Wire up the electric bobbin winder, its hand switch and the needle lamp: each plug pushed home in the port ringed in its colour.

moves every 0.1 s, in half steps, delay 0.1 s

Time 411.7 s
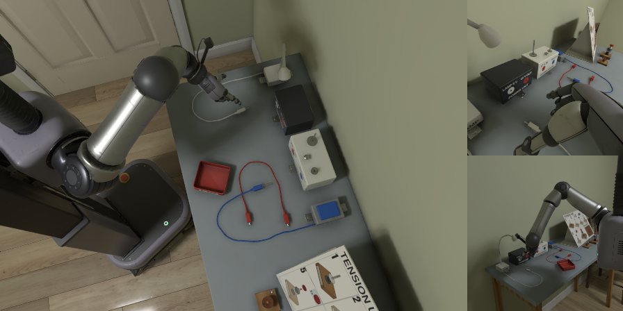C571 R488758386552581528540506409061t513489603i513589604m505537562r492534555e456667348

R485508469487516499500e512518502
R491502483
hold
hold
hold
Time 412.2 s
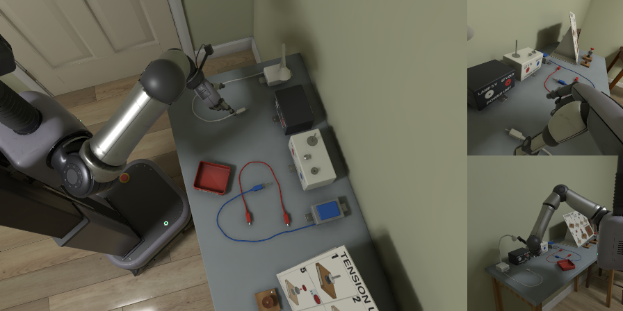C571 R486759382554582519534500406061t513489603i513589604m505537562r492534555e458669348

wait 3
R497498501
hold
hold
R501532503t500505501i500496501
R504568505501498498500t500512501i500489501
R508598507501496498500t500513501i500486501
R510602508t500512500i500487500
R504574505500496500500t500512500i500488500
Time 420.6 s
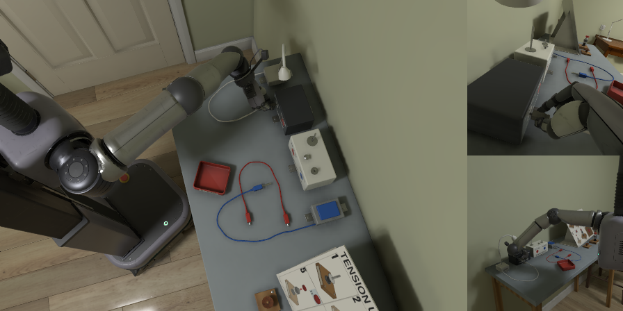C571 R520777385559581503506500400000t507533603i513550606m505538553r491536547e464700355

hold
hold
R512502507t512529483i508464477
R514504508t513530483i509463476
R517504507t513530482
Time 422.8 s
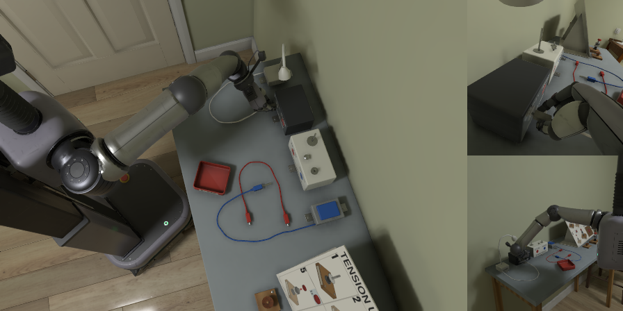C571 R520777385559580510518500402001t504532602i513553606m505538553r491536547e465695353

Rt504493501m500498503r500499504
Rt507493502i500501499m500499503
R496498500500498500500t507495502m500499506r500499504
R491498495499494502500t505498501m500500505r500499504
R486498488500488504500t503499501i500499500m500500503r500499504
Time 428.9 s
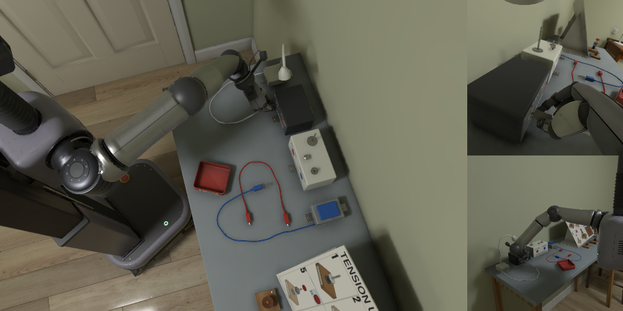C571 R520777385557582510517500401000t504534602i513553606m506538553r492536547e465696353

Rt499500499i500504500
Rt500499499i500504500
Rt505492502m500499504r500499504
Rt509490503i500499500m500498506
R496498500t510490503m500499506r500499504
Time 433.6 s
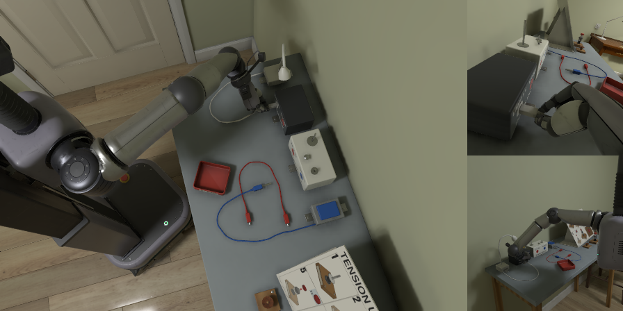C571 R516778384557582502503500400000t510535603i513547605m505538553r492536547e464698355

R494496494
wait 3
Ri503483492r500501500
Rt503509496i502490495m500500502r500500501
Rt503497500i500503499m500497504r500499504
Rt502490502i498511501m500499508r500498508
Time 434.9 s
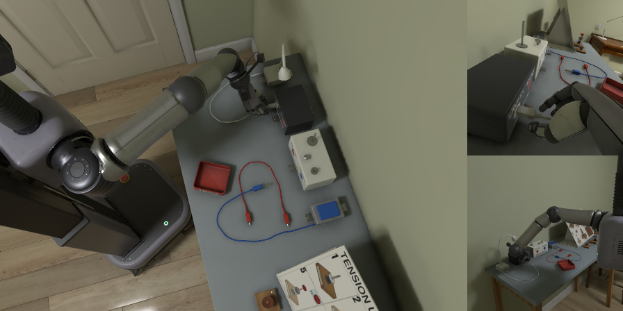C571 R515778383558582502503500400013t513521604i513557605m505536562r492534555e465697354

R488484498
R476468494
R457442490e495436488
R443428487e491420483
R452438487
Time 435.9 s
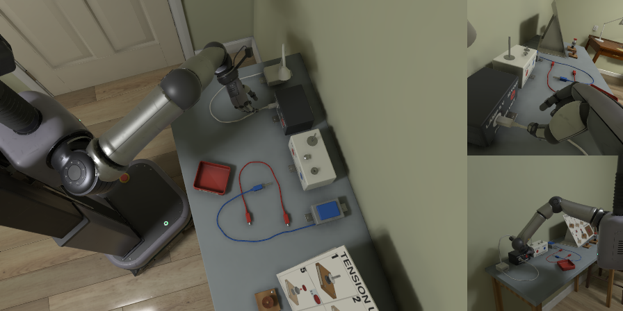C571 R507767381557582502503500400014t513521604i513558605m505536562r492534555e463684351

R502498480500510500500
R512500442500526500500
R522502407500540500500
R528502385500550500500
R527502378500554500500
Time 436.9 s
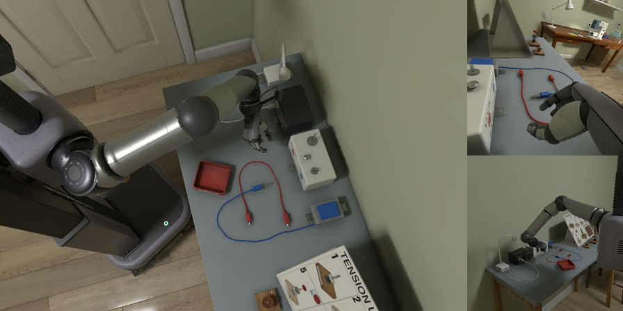C571 R515768346551582473453500412014t513520604i513558605m505536562r492534555e472684335

R528502376500554500500
R528502376500554500500
R530508377500554500500
R528516380500552500500
R527530389500550500500
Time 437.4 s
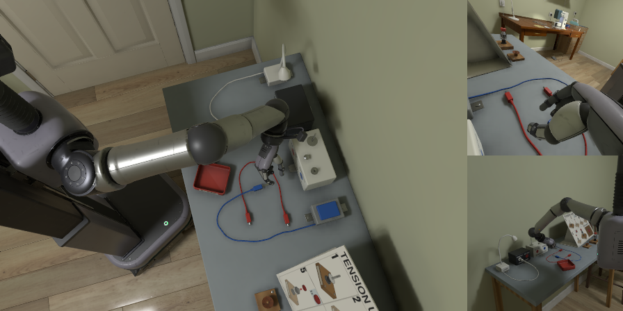C571 R521770318535582455421500439014t513520604i513558605m505536562r492534555e478690319

R523544401498548499500
R518542423498538499500
R510528453
R503512479501510498500
R498502495
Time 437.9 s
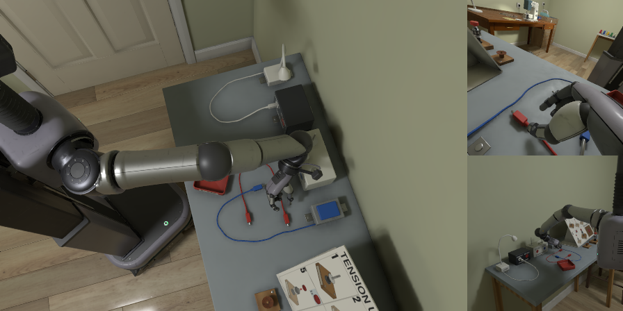C571 R524776303524582448409500459014t513520604i513558605m505536562r492534555e479699315

hold
hold
R503514486500496500500
R507528472500494500500t500505499i500496499
R511536465500494500500t500502500i500498500
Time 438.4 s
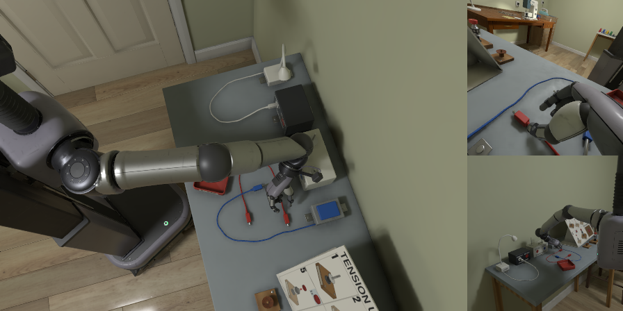C571 R525779301524582448409500458013t513521604i513558605m505536562r492534555e479701314

R509536468500494500500t500503500i500497500
R505530478t500507499i501494499m500500498r500500498
R502526488t500499500i500501500m500500501r500499500
Rm500500501r500500501
R498508499i499503501r500500501
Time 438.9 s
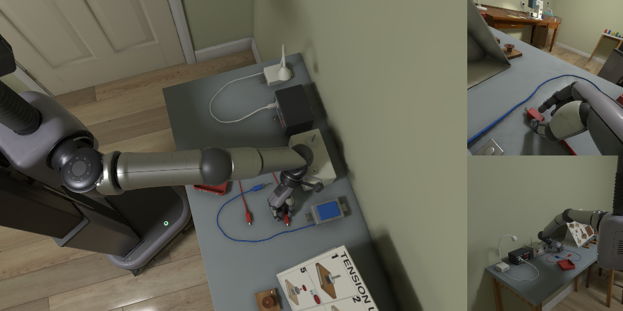C571 R527785297525582449410500456008t513525604i513555605m505536562r492533555e480706314

hold
Rt500503500i500497500
Rt500504500i500495500
Ri500495500
Rt500503500i501495500
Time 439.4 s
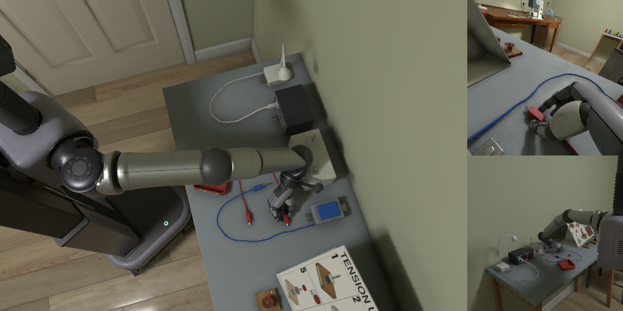C571 R526785297525582449410500456007t513525604i513554606m505536563r492534555e480707314

Rt500503501i501494500
Ri501494500
Rt500501499i500496498
Rt500505498i501493497m500500498r500500498
Rt500508497i501492497m500500497
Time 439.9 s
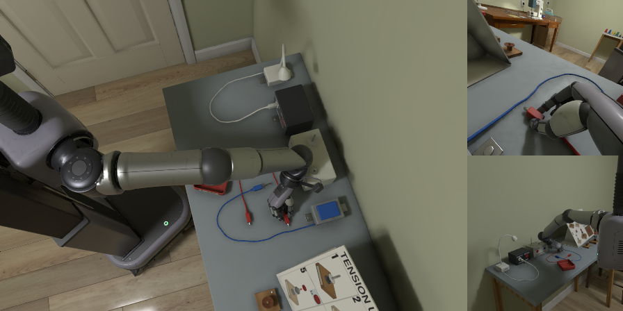C571 R527785297526582449410500456004t513527604i513549605m505536562r492534555e480707314

Rt500505499i501496499r500500497
Rt500503499i500497499m500500497
Rm500500497r500500498
Rr500501498
hold
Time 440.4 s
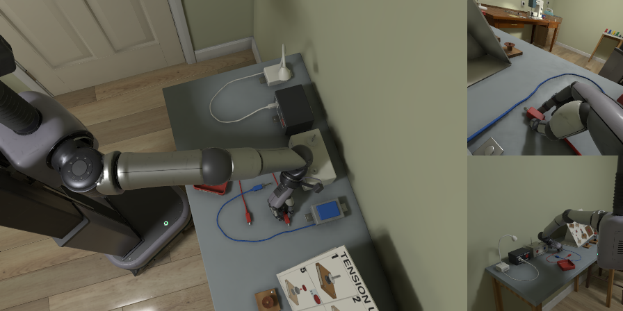C571 R527785297526582449410500456004t513527604i513549605m506537557r492534551e480707314

hold
R497468510500490500500
R493438521500478500500
R487420543502464497500
R478424563501452494500e485394494
R474442588505442491500
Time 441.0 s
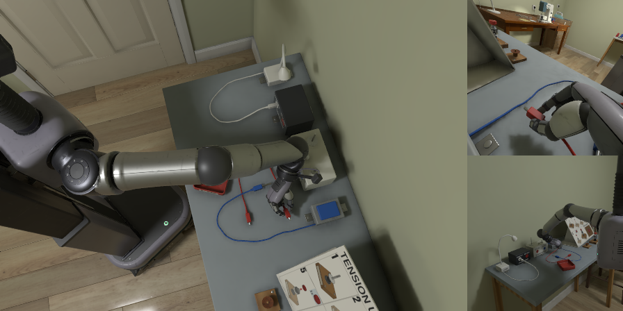C571 R526777301532582453417501445004t513527604i513549605m506536557r492535550e479698312

R470462607506434490500t500505499i501496499
R468478615508430490500t500506498i501495498m500501499r500500499
R468488619509428491500t500507498i501494498m500501498
R468492619511426492500t501507498i501493498m500500498r500501498
R468496622513426493500t501508498i501492498m500500498
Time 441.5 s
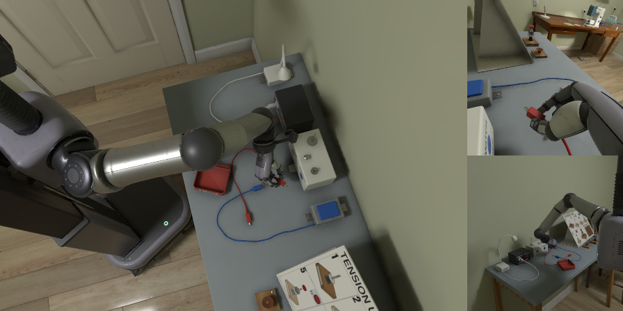C571 R521771326556580481456510411003t513527604i513549605m506537556r492535549e475680318

R469498620515426494500i501491497m500500498r500501498
R471500621515428497500t501509498
R471504621514428499500t501508498i501492498m500501498
R473510618514428499500t501509497i501492497
R480518610513430501500t501506498i501494498
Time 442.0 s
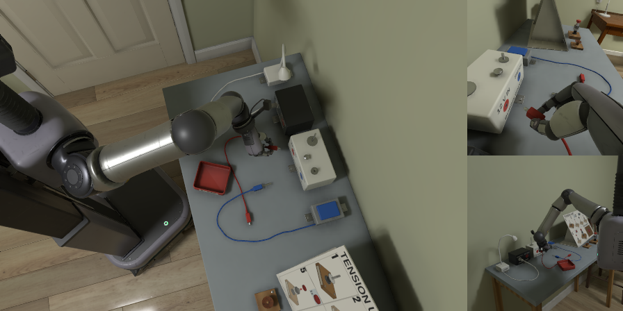C571 R516771349559579516500519402003t513528604i513549606m506538553r492536547e472676323

R489524597513436501500t501505499i501495499m500499501r500500501
R508528571509450500500i501494498m500499502
R521528544504464500500t501507498i501493497
R522520522t501508498i501492497
Rt501507498i501493498m500500499r500500499
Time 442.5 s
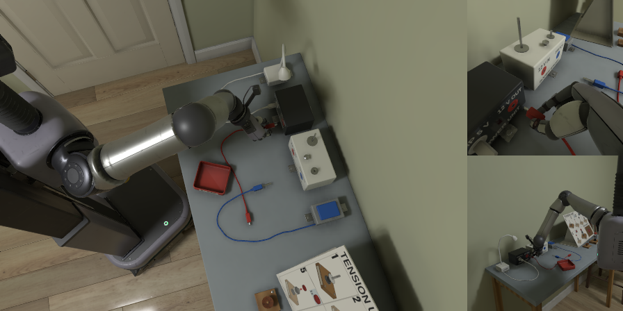C571 R517776366548577541536525410003t513527604i513549605m506537554r492536548e472678328

R503502502t500504499i500496499m499500500r500499500
Rm500500501r500499501
Ri501496499m500500502r500499502
hold
R502498501501500503500
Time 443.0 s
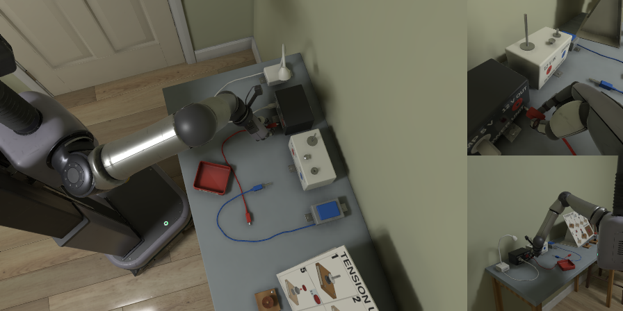C571 R518777366547577542538525411003t513527604i513550606m505537556r492535550e472679328

R509498505500500504500
R512498507
R512498507
R509498505
R510498503
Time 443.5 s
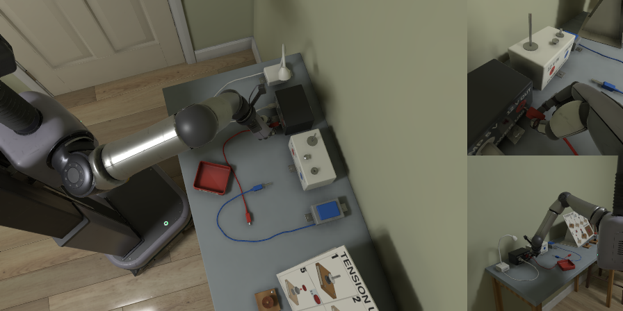C571 R520777367546578542537526411003t513527604i514550606m505537556r492535550e473680328

R508498502
R510498503
hold
R505498503
R503498502500500500500t502505499i500494499m500500501
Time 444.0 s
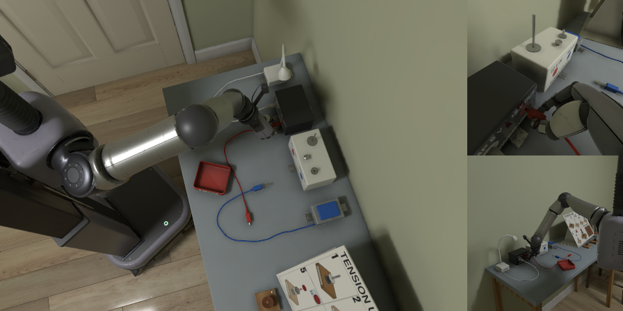C571 R522777368546578542537526411003t512528604i514550606m505537556r492535550e473680328

Rt503506498i501493498
Rt503507498i501492497m500500499r500500499
Rt503508498m500500498r500501499
Rt502509497i501491497r500501498
Rt502513496i502488496m500500498
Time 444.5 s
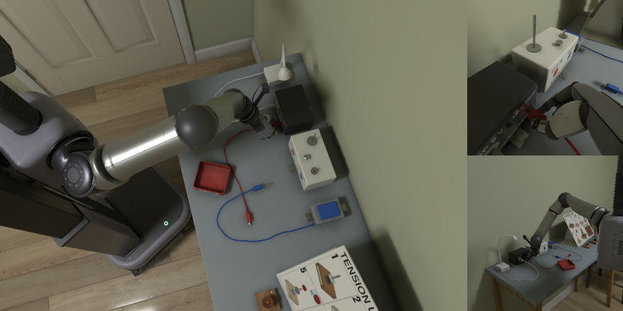C571 R522777368545579542537526411003t513528604i513549605m506537555r492535549e473680328

R501498503t504523490i505478489m500500499
R503498504500502500500t505532483i507468481
R505498507500508500500
R510496510500514500500t505532483i507468481m500500499
R513496514500518500500
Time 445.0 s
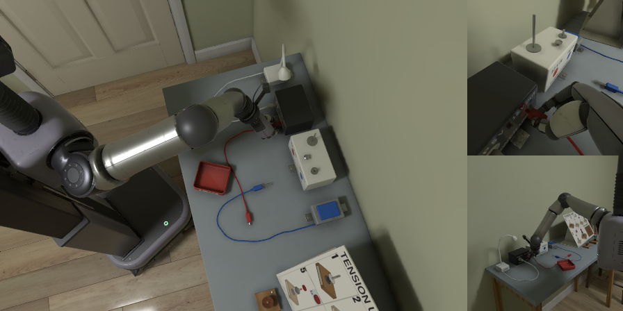C571 R523777368547579540534526410001t512530603i513549605m506537554r492536548e473681329

R515496515501520498500i507468480r500500499
R517498514501520498500
R519498515501520498500
R519498515501514498500t509530484
R517498514501508498500
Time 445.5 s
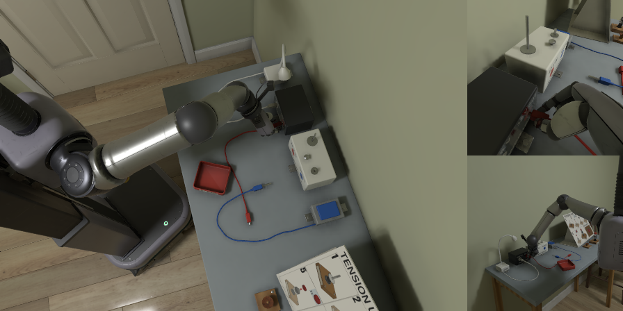C571 R524777368551579534522526406000t508531603i513550605m506537553r492536547e473683332

Rt509529484i507466479
hold
hold
hold
hold
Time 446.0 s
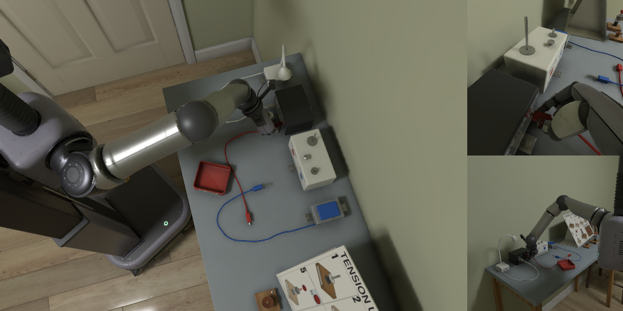C571 R525777369552579532519526405000t504533602i513550606m506537553r492536547e473684333

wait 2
R505500507t512525487i507468481
R498500503500498500500t512522490i506471484
R493500501t511520491i505473486
R489498499t508515495i504480492
R491498500t502506498i501493498
R491498500t498501499i500501500
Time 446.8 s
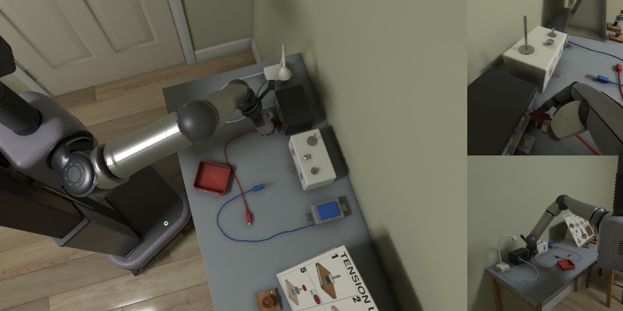C571 R524777368552579533520526406000t507531603i513550606m506537553r492536547e473683332

Rt498500499i500502500
Rt498498499i499503499
Rt499497499i500503499
Rt503495501i499504499m500501503r500499504
Rt505495502i500502500m500499503r500498505
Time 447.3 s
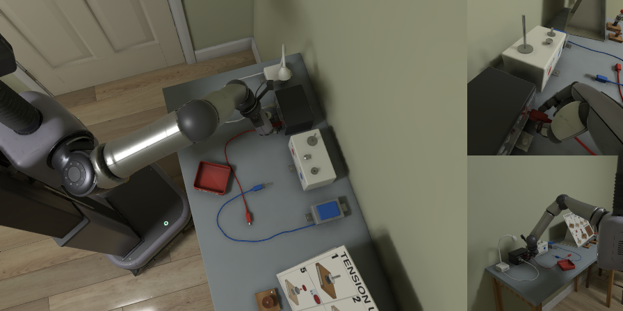C571 R523777368552579533520526406006t505528602i513554605m506537553r492536547e473683332

R497498501500502500500t506497502m500499506r500498506
R489500499500510500500t504498501m500499505r500499505
R479500497500518500500t503499501
R471500495500526500500m500501503
R469500494498528499500m500500502
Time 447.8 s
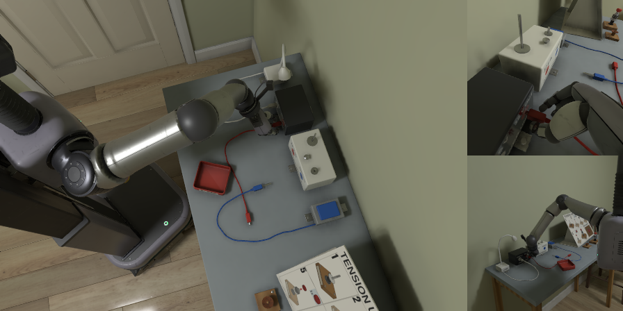C571 R522777368553579531516526405010t511523604i513556605m506536560r492533554e473683332

R477500496498522499500r500500501
Rm499500501
hold
Rt500504500i500497500m500500501
Rt500505500i500496500
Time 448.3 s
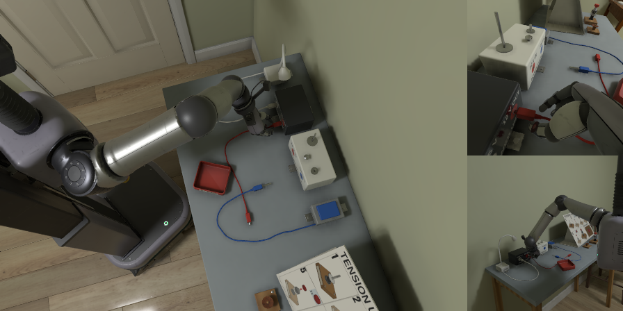C571 R518777367557579523503525403011t512523605i513556605m505536562r492533556e472684335

Rt500505500i500496500
Rt500505500i500496500
R497498501t500505500i500496500
Rt500505500i500495500
Rt500499500i500495500
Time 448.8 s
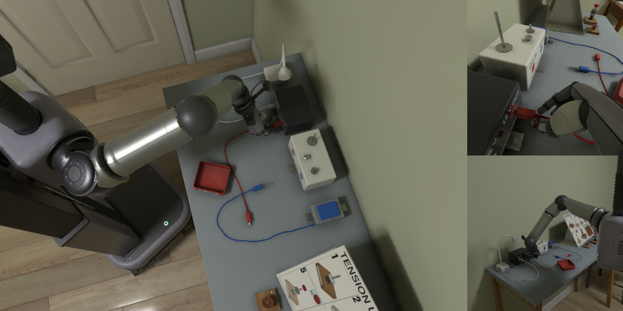C571 R518777367557579523503525403001t512530605i513550605m505536563r492533556e472684335

Rt501504499i501497499
Rt502512496i502490496m500500498r500501498
Rt502518494i502486494m500500497r500500497
Ri502487495
Rt502508498i501493498m500500497r500500498
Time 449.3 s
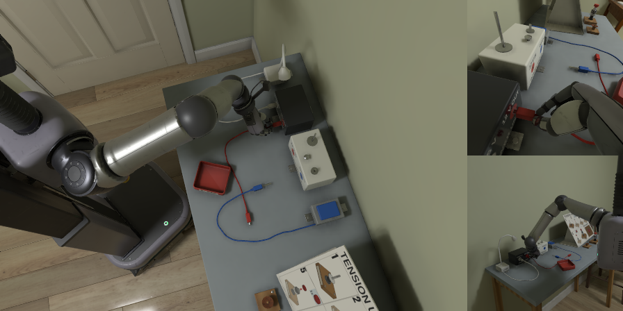C571 R518777367557579523503525403000t512533604i514546605m506536561r492534554e472684335

Rt502506498i501494498r500500498
Rm500500497r500500498
Rt502507498r500500498
hold
Rm500501498r500501499
R501500503
R504500505
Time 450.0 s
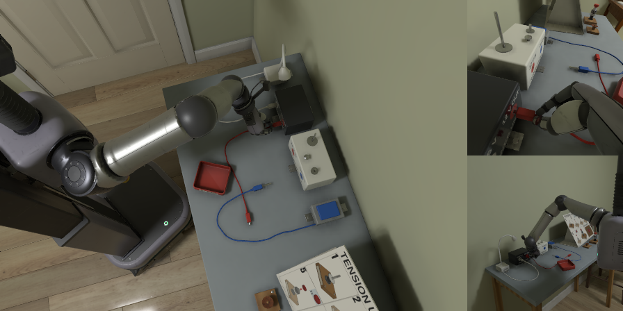C571 R518777367557579523503525403000t511533604i514547605m506537555r492535550e472684335

R510500508
R515500511
R517500510m500499501
R521500512
R522502510m500499502r500500501
